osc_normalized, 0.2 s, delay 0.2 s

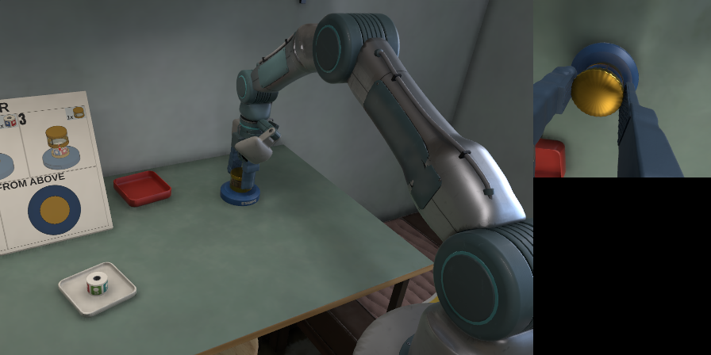R 730 -110 893, 0 0 -100, -100 6 0, 55. Base. Camera -185 537 1553, 69 -53 -50, -56 -82 11

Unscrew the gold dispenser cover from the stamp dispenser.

[0.043, -0.053, 0.001, 0.003, 0.003, 0.640, 0.00, 0.000, 0.000, 0.000]
